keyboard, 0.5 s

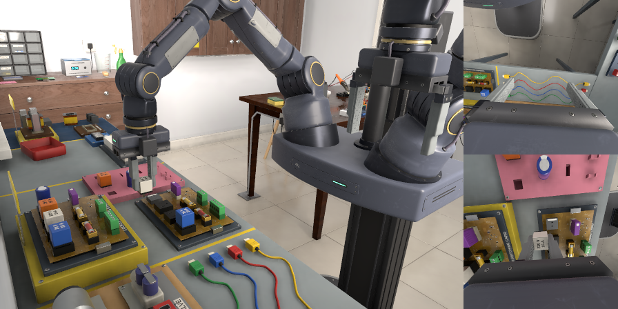R -184 337 716, -1 100 0, 81 0 58, 27. L 238 150 509, 0 100 0, 60 0 -80, 110. Base. Camera 414, 1 35 94, 100 -3 0

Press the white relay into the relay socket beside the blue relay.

R> d64 f10 s44 x27
